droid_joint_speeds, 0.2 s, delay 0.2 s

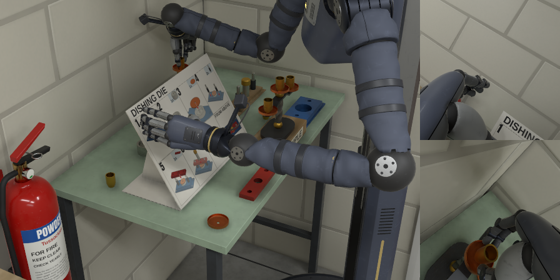R joints 15 14 14 92 -29 -108 80, 443 -490 173, 0 0 -100, -30 -96 0, 29, tips 13 25 123, 23 68 125, 6 69 125, -9 40 60, -22 40 54. L joints -9 41 -23 113 19 7 82, 476 133 303, 36 -91 -18, -90 -29 -32, 96, tips 15 12 123, 21 -106 124, 4 -106 125, -13 -107 122, -28 -104 102. Torso joints 944. Base. Camera 446 1399 989, -4 -86 -51, -100 6 -2

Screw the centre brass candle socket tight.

[-0.07, 0.03, -0.02, 0.09, 0.08, 0.07, -0.13, 0.66, 0.000, 0.000, 0.000, 0.000, 0.000, 0.000, 0.000, 0.000, 0.000, -0.002, 0.003, 0.007, 0.001, -0.004, 0.011, 0.00, 0.00, 0.00, 0.01, 0.00, 0.00, 0.00, 0.00, 0.000, 0.000, 0.000, 0.000, 0.000, 0.000, 0.000, 0.000, 0.000, 0.000, 0.000, 0.000, 0.000, 0.000, 0.000, 0.000, 0.000, 0.000, 0.00]
